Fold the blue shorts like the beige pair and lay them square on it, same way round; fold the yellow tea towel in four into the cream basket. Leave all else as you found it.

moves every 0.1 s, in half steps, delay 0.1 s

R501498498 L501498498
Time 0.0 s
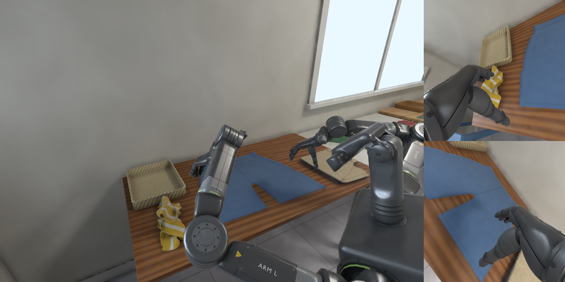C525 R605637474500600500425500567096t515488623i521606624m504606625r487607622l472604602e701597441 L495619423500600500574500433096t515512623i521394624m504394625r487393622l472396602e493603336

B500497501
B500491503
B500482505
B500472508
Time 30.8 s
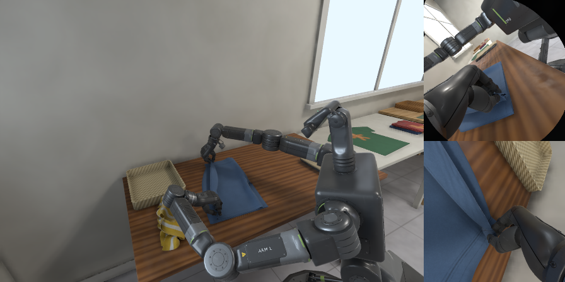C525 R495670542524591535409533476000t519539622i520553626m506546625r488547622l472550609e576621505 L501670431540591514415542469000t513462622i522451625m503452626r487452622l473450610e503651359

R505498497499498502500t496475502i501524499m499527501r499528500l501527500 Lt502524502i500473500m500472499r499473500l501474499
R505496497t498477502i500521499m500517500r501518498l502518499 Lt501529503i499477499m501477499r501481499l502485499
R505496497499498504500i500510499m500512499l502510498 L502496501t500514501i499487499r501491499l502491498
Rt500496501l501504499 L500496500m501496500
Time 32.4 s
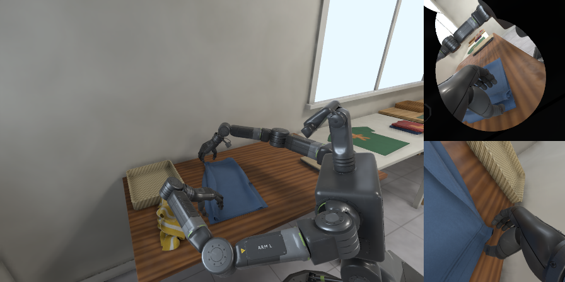C525 R491665541494595530406505467050t515515624i521580625m504579625r488580622l472582609e591624519 L496665429528595510411530466050t515486624i521420625m504421625r487420622l472418609e502645359

R494474490500494523500 L483468493493494517500e494462498
R496472491499498518500 L487466494493492517500
R499468489498500514500 L491464495493488517500
R499466489499502510500 L491464495491486516500
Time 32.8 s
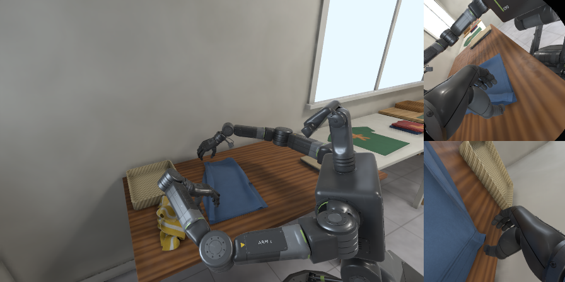C525 R488660539479593529407491463050t515515624i521580625m504579625r488580622l472582609e596625523 L491659428517598507410518461050t515486624i521420625m504421625r487420622l472418609e500637357

R501464488501502511500 L493462496491486516500
R503468490500502508500 L495464496494488515500
R506470491500502508500 L499466498494490513500
R506476493500502506500 L501472498495492509500
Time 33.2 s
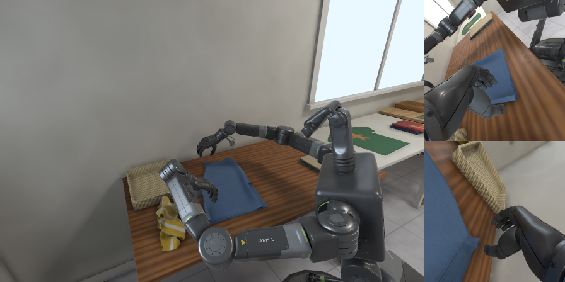C525 R488654537473592529408484465050t515515624i521580625m504579625r488580622l472582609e599624524 L489652427505600503412506452050t515486624i521420625m504421625r487420622l472418609e500632356

R506480493 L501478498496494507500
R504486495499500502500 L501486498
R501492496499500502500
R502496499
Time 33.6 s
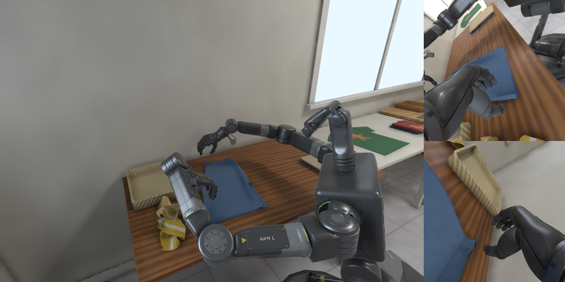C525 R488650536470591530408481465050t515515624i521580625m504579625r488580622l472582609e601623525 L489648427500600500414500449050t515486624i521420625m504421625r487420622l472418609e499629355

hold
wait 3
R502498499
L504498501
hold
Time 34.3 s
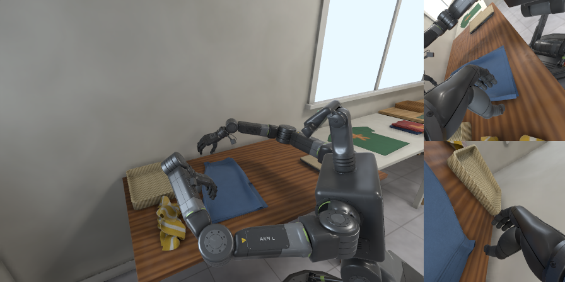C525 R488650536470591530408481466050t515515624i521580625m504579625r488580622l472582609e601623525 L489648427500600500414500449050t515486624i521420625m504421625r487420622l472418609e499629355

hold
hold
hold
B500505495
B500514485
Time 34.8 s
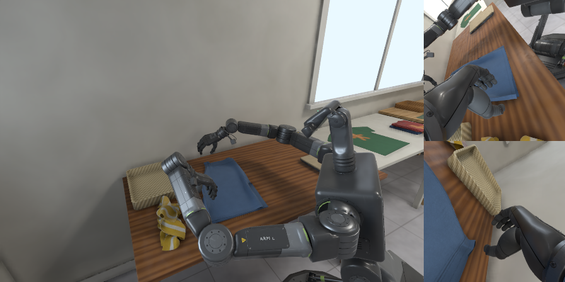C525 R488650536470591530408481466050t515515624i521580625m504579625r488580622l472582609e601623525 L489648427500600500414500449050t515486624i521420625m504421625r487420622l472418609e499629356

B500526472
B500536462
B500546453
B501553445
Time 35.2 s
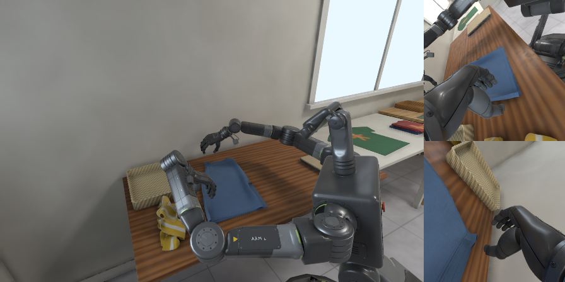C525 R494650538472591531406481472050t515515624i521580625m504579625r488580622l472582609e605623519 L487648429500600500411500455050t515486624i521420625m504421625r487420622l472418609e492629357

B502560437
B502565432
B502569428
B503571425
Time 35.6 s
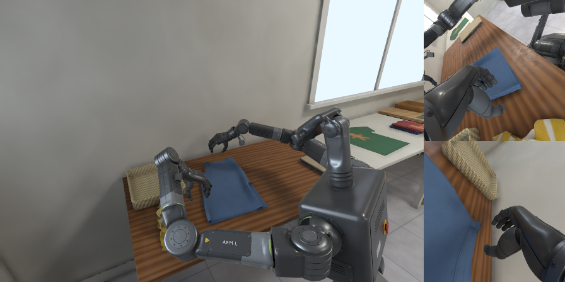C525 R507650539478591536403481489050t515515624i521580625m504579625r488580622l472582609e613623501 L481648433500600500404500471050t515486624i521420625m504421625r487420622l472418609e474629361

B503571425
B503570426
B502566430
B502561435
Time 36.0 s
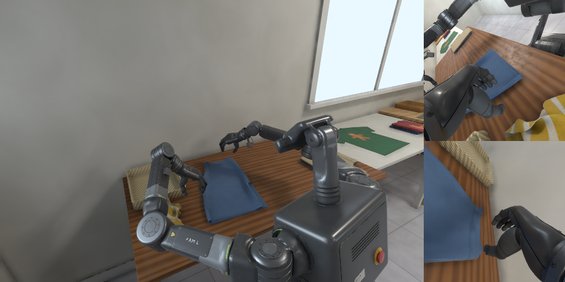C525 R523650538486591540402481510050t515515624i521580625m504579625r488580622l472582609e619623478 L475648439500600500400500492050t515486624i521420625m504421625r487420622l472418609e453629371

B501554443
B501547451
B501539459
B500528470
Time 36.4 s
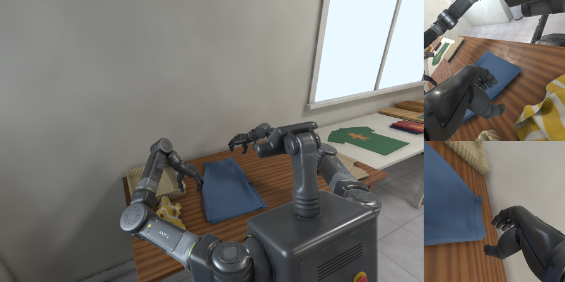C525 R536650534493591542406481527050t515515624i521580625m504579625r488580622l472582609e620623459 L472648446500600500400500510050t515486624i521420625m504421625r487420622l472418609e438629382

B500518481
hold
hold
hold
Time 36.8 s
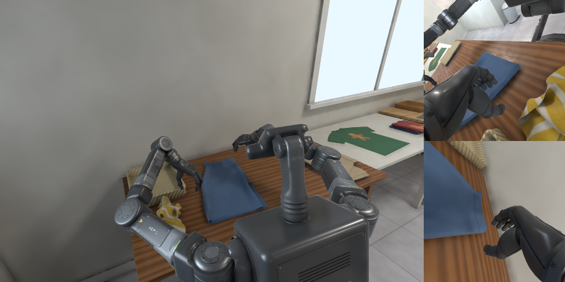C525 R540650532496591542407481533050t515515624i521580625m504579625r488580622l472582609e620623452 L470648448500600500401500516050t515486624i521420625m504421625r487420622l472418609e433629387

hold
hold
hold
hold
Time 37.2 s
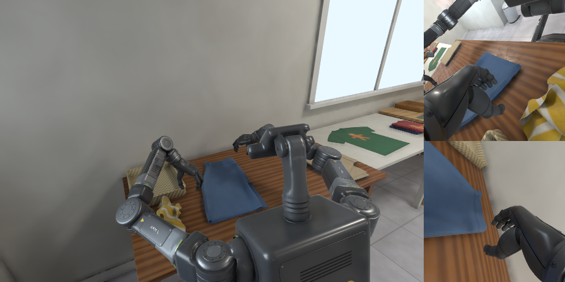C525 R541650533496591542407481532050t515515624i521580625m504579625r488580622l472582609e620623452 L471648448500600500401500516050t515486624i521420625m504421625r487420622l472418609e433629387

hold
R503498490t500497500i500502500m500503500r500503500l500503500 L504498499500496500500t500503500i500497500m500497500r500497500l500497500
R503498482498502499500i500503500 L511498499500492500500
R504498472496504501500i500502500 L515498498500488500500t500502500
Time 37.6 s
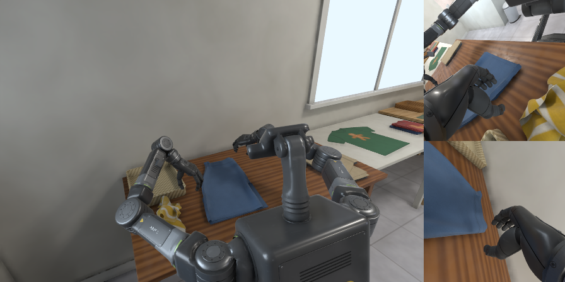C525 R541650532496591542407481532052t515513624i521581625m504581625r487581622l472584609e620623452 L471648448500600500401500514053t515487624i521419625m504419625r487419622l472416609e433629387

R505496466494506500500r500501500 L519496499500484500500
R505496458494508500500 L525498501500478500500
R505496452494508500500 L529498502500474500500
R507498444492510500500 L531500500500470500500
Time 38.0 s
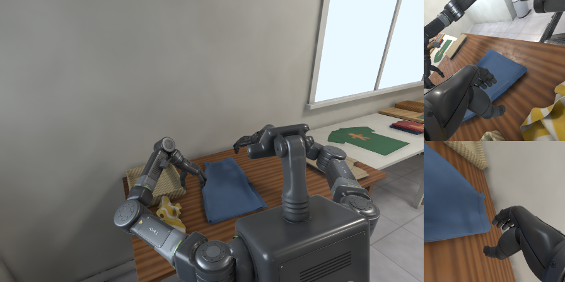C525 R541650525497592539409482537055t515512625i521582625m504582625r487582622l472585609e624622451 L475648449500600499400500502056t515488624i521418625m504418625r487418622l472415609e432630386

R506498439489510501500 L533498501502468501500
R505498435489510501500 L535500499502464501500
R508498434489512501500e525488490 L535500499500462500500
R508500432487512501500 L534502497501462498500
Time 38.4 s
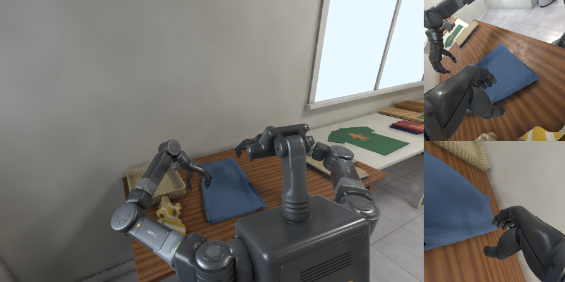C525 R543650513499594533412484544055t515512625i521582625m504582625r487583622l472585609e631621449 L482648449500600500402500479056t515488624i521418625m504418625r487418622l472415609e431631383

R506500433487512501500 L533502494501462498500
R506502433488512499500 L531502494500462500500e490496485
R505498435490512499500 L529502493500462500500e490492485
R507498438489512501500 L527500491502462501500
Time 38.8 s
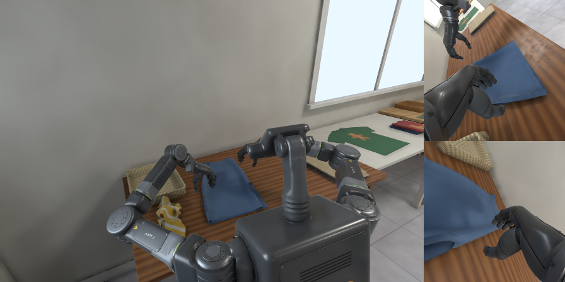C525 R544651500502597525416488553055t515512625i521582625m504582625r487583622l472585609e636620447 L488649449500600500411500455056t515488624i521418625m504418625r487418622l472415609e429631380

R507500438487510501500 L524504488500462500500
R504500439487510501500 L522502487500462500500
R504500441487512501500 L520504487500464500500
R504502441491512502500e510490494 L519504484500464500500
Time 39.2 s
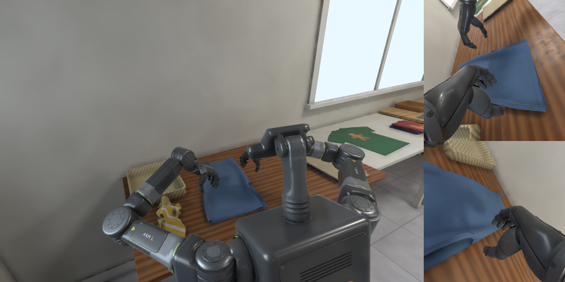C525 R545651488503598518421491560055t515512625i521582625m504582625r487583622l472585609e638619446 L493650447500600500425500433056t515488624i521418625m504418625r487418622l472415609e427630377

R504502441494512500500 L517504482500464500500
R504504441494512500500 L517504482500464500500
R505504443493514502500 L515506481500464500500
R505506443493514502500 L515508481500464500500
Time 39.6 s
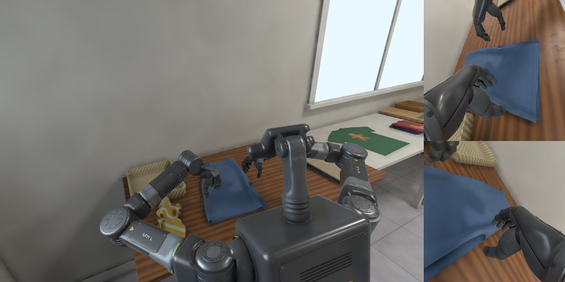C525 R546652476503599513426494567055t515512625i521582625m504582625r487583622l472585609e640617445 L496651444500600500444500417056t515488624i521418625m504418625r487418622l472415609e426629376

R503508443493512502500 L514510479500464500500
R503510443493512502500 L514512479500464500500
R505512445493512502500 L510512478500464500500e503492505
R504512447493514502500 L510512478500466500500e504492507
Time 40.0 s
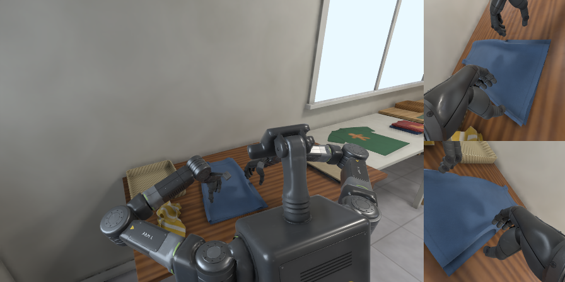C525 R547654465502600508433495574055t515512625i521582625m504582625r487583622l472585609e641618444 L499654440500600500466500406056t515488624i521418625m504418625r487418622l472415609e426628376

R502512449493514502500 L509512475500464500500e506494510
R501512451496512501500 L507514475500466500500e507500512
R502512453496510501500 L505514474500466500500e506500514
R501512457496510501500 L504514476500470500500e508500515
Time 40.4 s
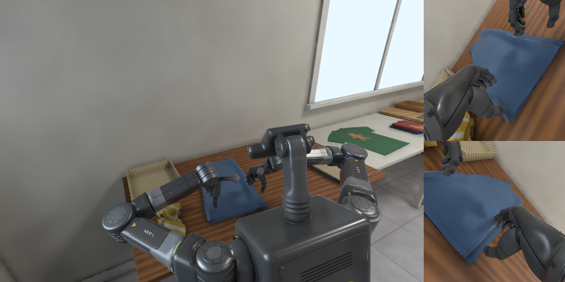C525 R547657456501600505439497580055t515512625i521582625m504582625r487583622l472585609e640618445 L500657436500600500489500401056t515488624i521418625m504418625r487418622l472415609e427627378

R502510463495510503500 L504512478500474500500
R500506469496508501500 L503508482500478500500
R501506473496506501500 L500508484500482500500
R501504480498506501500 L500506485500486500500
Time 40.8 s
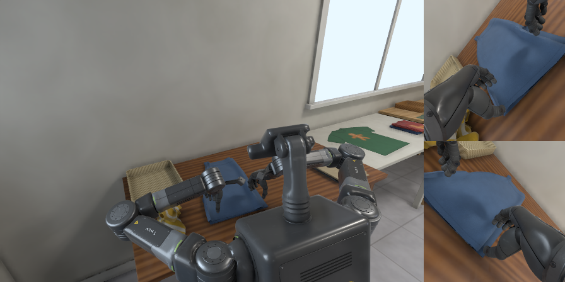C525 R547659449500600501445499583055t515512625i521582625m504582625r487583622l472585609e638618446 L501659432500600500506500400056t515488624i521418625m504418625r487418622l472415609e428627380

R500504484 L499504489499490502500
hold
L501500496500498500500
L501498498
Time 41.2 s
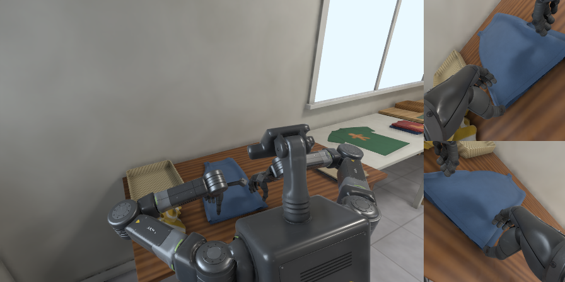C525 R547660446499600501446499584055t515512625i521582625m504582625r487583622l472585609e637618446 L500660430500600500512500401056t515488624i521418625m504418625r487418622l472415609e429627382

R501498498 L501498498
hold
R501500498 L501500498
R499502498 L499502498
R497506497502500501500 L498508499502500501500
R492510498503500503500 L496512499504500501500
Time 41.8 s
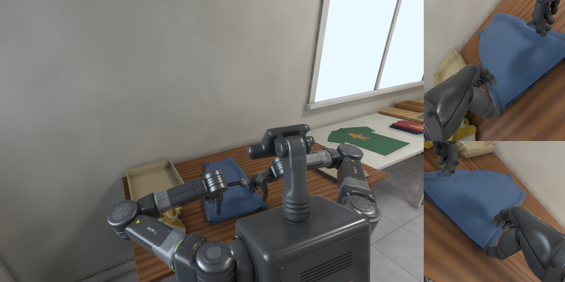C525 R547661446499600501446499584055t515512625i521582625m504582625r487583622l472585609e637619446 L500661430500600500512500401056t515488624i521418625m504418625r487418622l472415609e429627381

R492516498505500504500e495506503 L496516499506500502500
R492520498505500504500 L496518499508500500500
R494522498505500504500 L498522499508500500500
R496524499505500504500 L498524499506500502500
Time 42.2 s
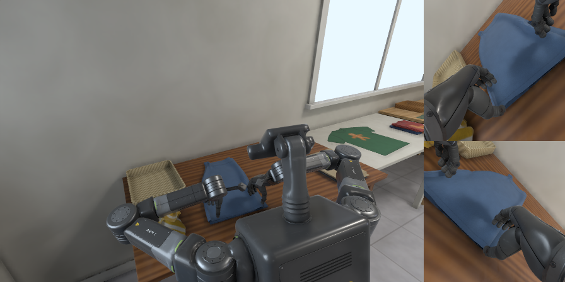C525 R545664446497600504446495584055t515512625i521582625m504582625r487583622l472585609e636620447 L499664431500600505512505401056t515488624i521418625m504418625r487418622l472415609e428630380

R499524498505500504500 L498526499506500502500
R499526498505500504500 L498526499
R499528498 L499528498504500499500
R501530498 L501528498
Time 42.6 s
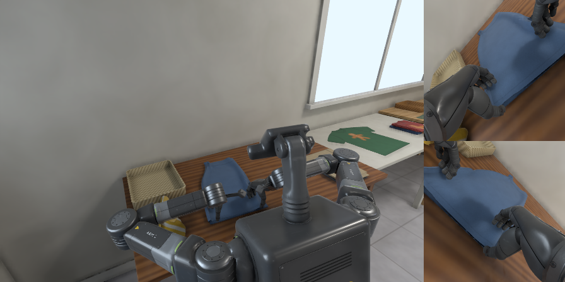C525 R545670446495600507447491584055t515512625i521582625m504582625r487583622l472585609e636624447 L499670431499600508512508401056t515488624i521418625m504418625r487418622l472415609e428634378

R501526498 L501526496
R501522498 L501520498e501506496
R501512498 L501512498
hold
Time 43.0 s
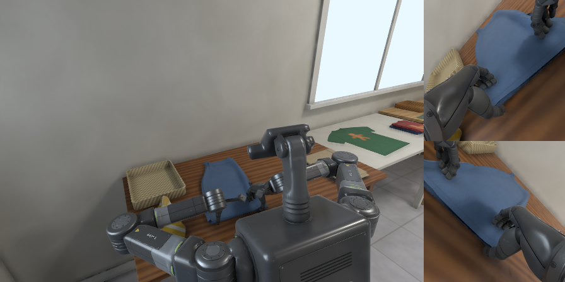C525 R545674446495600508447491584055t515512624i521582625m504582625r487583622l472585609e636627447 L499674431499600509512509401056t515488624i521418625m504418625r487418622l472415609e427637377

hold
Rt501499500
Rt501498500
Rt501503500i500497500m500498500r500497500l500498500 Lt501497500i500503500m500503500r500503500l500503500
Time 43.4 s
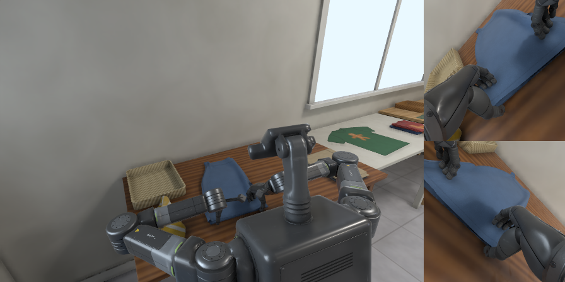C525 R545674446495600507447492584055t515512624i521582625m504582625r487583622l472585609e636627447 L499674431500600508512508401056t515488624i521418625m504418625r487418622l472415609e427636377

R500510500506500502500t500505500i500495500m500495500r500495500l500496500 L500510500506500502500t500494500i500505500m500505500r500505500l500505500
R499510502507500504500i500495500r500495500l500496500 L499510502508500502500i500505500m500505500r500505500l500505500
R499512504509500505500i500495500m500495500r500495500l500496500 L499510504510500503500t501494500i500505500m500505500r500505500l500505500
R498512508509502505500i500495500m500496500r500495500l500496500 L498512508510498503500i500505500m500505500r500506500l500505500
R495514509507502504500i500495500m500496500r500495500l500496500 L497512512i500505500m500505500r500506500l500505500
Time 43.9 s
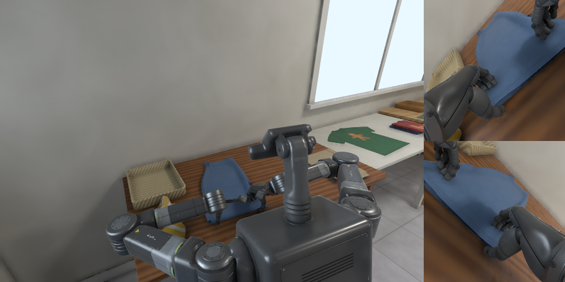C525 R545674446493599509446488584050t514511624i521576625m504577625r487577622l472580609e636628447 L499674431499599511512511401050t514489624i521423625m504423625r487423622l472421609e427637377

R495514511507500504500t501502500i500495500m500496500r500495500l501496500 L497514512508500502500t501498500i500505500m500505500r500506500l500505500
R494516513507500504500i500495500m500496500r500495500l501496500 L496514514508500502500i500505500m500505500r500506500l500505500
R496516514507500504500t502503501i500495500m500496500r500495500l500496500 L495516511508500502500t502496501i500505500m500505500r500506500l500505500
R497516512507502504500i500495500m500496500r500495500l500496500 L495516511508498500500t502495501i500505500m500505500r500506500l500505500
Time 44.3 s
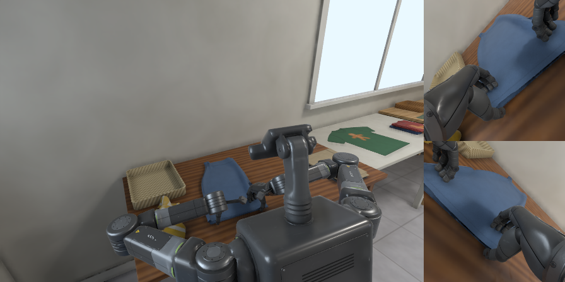C525 R544673447492599512447485583049t513507624i521570625m504571625r488570622l473574609e636628447 L499673432498599515512515402049t513493624i521430625m504430625r487431622l472428609e427637377

R496518514507502504500t502505501i500495500m500496500r500495500l500496500 L494516513508498500500t502495501i500505500m500505500r500506500l500505500
R495518511507502504500t501504500i500495500m500496500r500495500l500495500 L494516513510498503500t501496500i500505500m500505500r500506500l500505500
R494518513509500505500t502504500i500495500m500496500r500495500l500495500 L496518514t502496500i500505500m500505500r500506499l500505500
R496518514i500495500m500496500r500495500l500495500 L496518514510500503500t501495500i500505500m500505500r500506499l500505500
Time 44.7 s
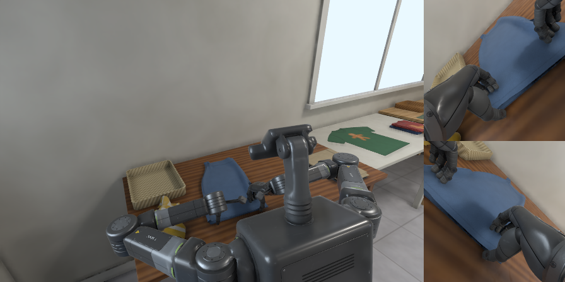C525 R543673448490599514447483583047t513503624i521563625m504566625r488564622l472569609e636629447 L499673433498599517512517402047t514498624i521436625m504436625r487439622l472435609e427637377

R496520515509502505500t502504500i500495500m500496500r500495500l500494500 L494518515i500505500m500505500r500506500l500505500
R496520514509502505500i500495500m500496500r500495500l500494500 L494518513510500503500i500505500m500505500l501505500
R495520511i500495500m500496500r500495500l500494500e500510500 L494518513510498503500t501497500i500505500m500505500r500505500l501505500
R497520512507500504500i500495500m500496500r500495500l500494500 L497518512i500505500m500505500r500506500l500505500
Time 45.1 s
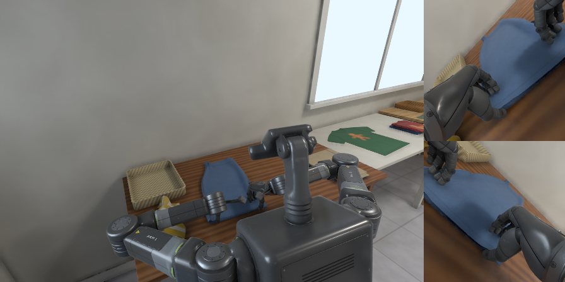C525 R542673449489598517447480583040t514504624i521557626m504561625r487557622l472562610e636629447 L499673435498598519512520403039t514496624i521442626m504443625r487446622l472441609e427638377

R496520514507500504500i500494500m500496501r500495500l500494500 L495518511508498502500i500506500m500505500r500506500l500505500
Ri500494499m500496500r500494500l500494500 Li500506500m500505500l500505500
R498520508506502502500i500494499m500495500r500494500l501494500 L496520507506500502500i500507498m500505499l500505500
R500520506506502502500m500494500l501495500 Lt501483500i500506498m500502499
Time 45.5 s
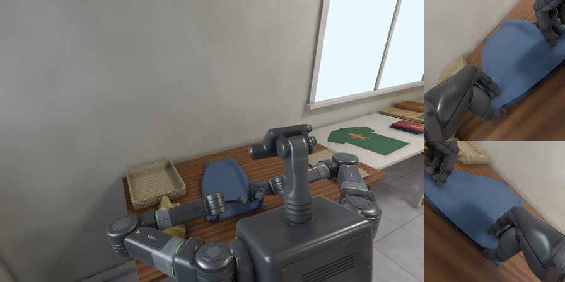C525 R542672451487598518447478582033t515505624i521550626m504556626r487551622l472554610e636629447 L499673436497598522512522403030t515494624i521449626m504449626r487453622l472447609e428638377

Rm500495500 Lt502466495i499511495m500505497
Rm500494500 L497518503t504451487i498517491m501510495
Rt501515500i500497499m500498499 Lt505453482i497517489m501513494
Rt502533496i498489495m500495497
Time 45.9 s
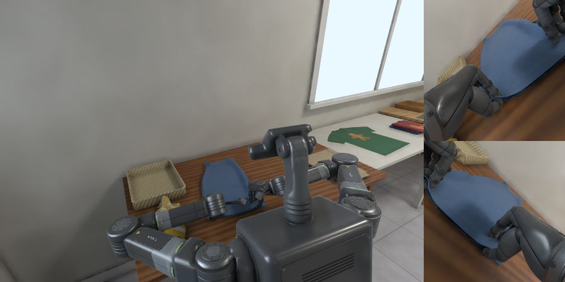C525 R542673451487597519448477582025t515507624i521545624m504549626r487547622l473549610e636629447 L499674436497597523512523403001t516473623i520460621m505455623r487453622l472451609e428639376

Rt504548487i497482490m501491494 Lt504462483
Rt504546483i497484490m501487494 Lt504462482i497518489
Rt504538483
R499510502t504539483m500492496 Lt504462482
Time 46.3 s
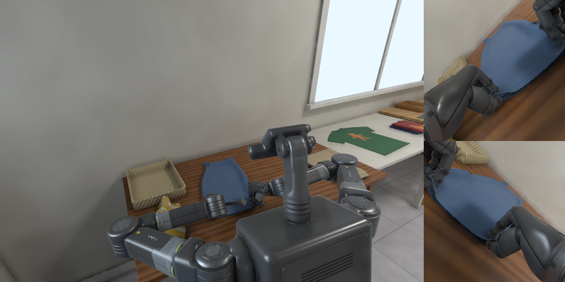C525 R542674451487597520448477582000t516526623i520540622m506543622r487547622l473549610e636630447 L499674437497597524512524404000t516470623i521457623m505458623r487453622l472451609e428639376

hold
Rt504539482 Lt504462481
hold
Rt504539481i497482489
hold
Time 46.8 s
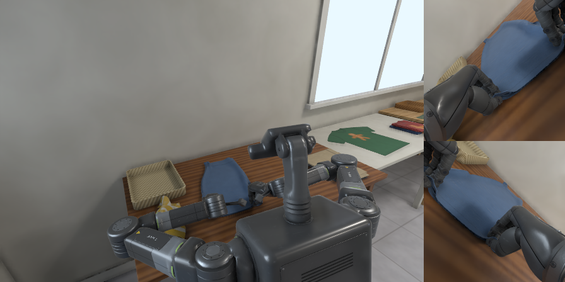C525 R541674451486597521448475582000t517530623i521543623m504542623r487547622l473549610e636630447 L499674437497597524512524404000t516469623i521456623m505457623r487453622l472451609e428639376

R501506502 L498504501
R501502502 L498500501
R501496502499500498500 L498494501498500499500
R504486501497500497500 L500486500496500499500
R504480499 L501478498496500499500
R505476497497500497500 L503476497496500499500
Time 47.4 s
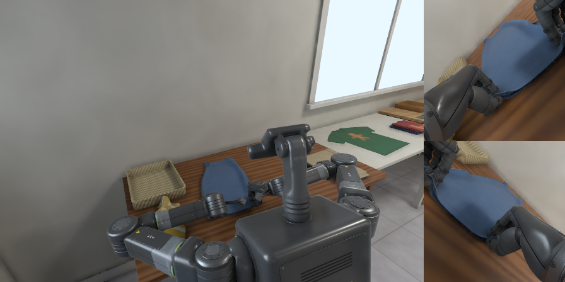C525 R541673451488597519448477582000t517531623i521544623m504542623r487547622l473549610e636629447 L498673437497597523512523403000t516468623i521456623m505457623r487453622l472451609e427638376

R503476497497500497500t504536482 L503474497496500499500
R502474499 L501476496496500501500
R502476499496500499500 L501476496496500501500
R502476499497500497500 L502476499496500499500e500478506
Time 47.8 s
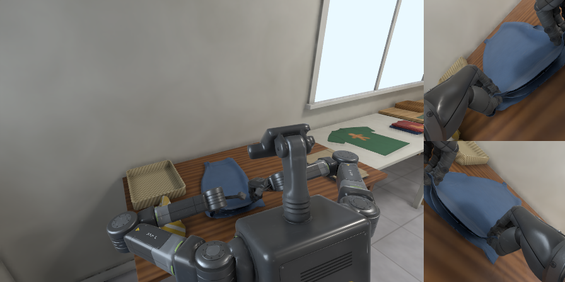C525 R542668451489598517447480583000t516532623i521544623m504543623r487547622l473549610e636626447 L499668437498598520512520403000t517468623i521456623m505457623r487453622l472451609e428635378

R502478499 L502478499496500499500
R502484499499500498500 L501484498
R502490499498500499500 L501490498
R501494498
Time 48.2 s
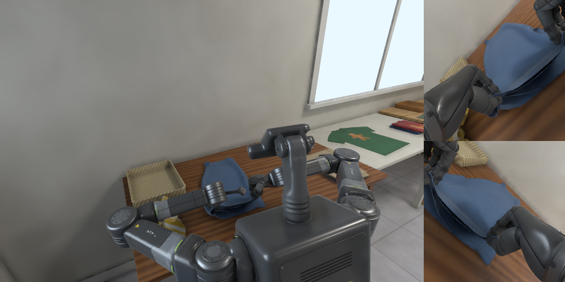C525 R543664451490598516447482583000t516532623i521544623m504543623r487547622l473549610e636623447 L499664436498598518512518402000t517468623i521456623m505457623r487453622l472451609e428632379

hold
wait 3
R501500498
R500502500
hold
